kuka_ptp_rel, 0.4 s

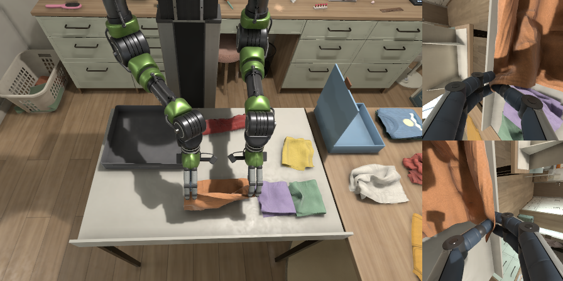R joints -35 3 84 -8 -77 37, 541 5 121, 79 -1 -61, 61 0 79, 0, tips 0 -6 146, 12 4 147, -12 5 148. L joints -2 -8 96 0 -75 2, 538 209 121, 79 -1 -61, -61 0 -79, 0, tips 0 5 145, 12 -5 147, -12 -4 147. Torso joints 801. Base. Camera 828 35 868, -55 5 -83, 4 100 3

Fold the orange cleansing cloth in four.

R: PTP_REL {A1 -0.56, A2 -0.88, A3 0.23, A4 -0.44, A5 1.17, A6 0.78}
L: PTP_REL {A1 -0.25, A2 -0.91, A3 0.30, A4 -0.29, A5 0.91, A6 0.28}
